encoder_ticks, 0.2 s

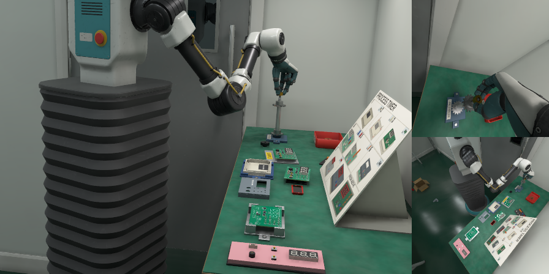R joints 25 25 107 19 -94 14, 522 -362 188, 0 0 -100, 99 -16 0, 13, tips 14 31 124, 24 59 125, 6 59 125, -10 43 56, -22 42 51. Torso joints 420. Base. Camera -1198 -1031 464, 84 48 -25, 50 -86 4
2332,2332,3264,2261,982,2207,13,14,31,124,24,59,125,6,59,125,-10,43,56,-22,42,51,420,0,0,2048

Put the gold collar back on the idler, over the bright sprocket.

2313,2327,3254,2254,1009,2205,0,15,42,121,23,53,123,6,55,123,-10,44,56,-21,41,51,420,0,0,2048
